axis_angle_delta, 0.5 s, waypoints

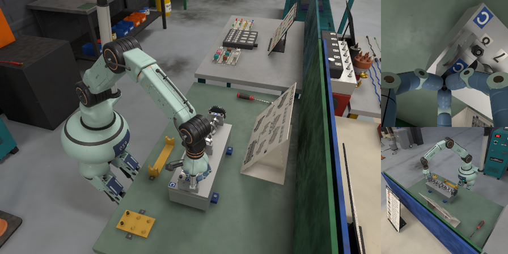R 524 -227 175, 0 0 -100, -16 99 0, 6, tips 0 -11 132, 9 5 132, -9 5 132. Base. Camera 714 -770 945, -26 70 -66, 94 33 -2

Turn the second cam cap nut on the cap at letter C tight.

position: 0.0 0.0 0.1; rotation: 0.00 0.00 -1.00 68.4; gripper: 0.0; thumb: 0.0 0.7 -0.4; index: -1.0 -0.5 -0.7; middle: 1.0 -0.6 -0.7
base: 0.0 0.0 0.0
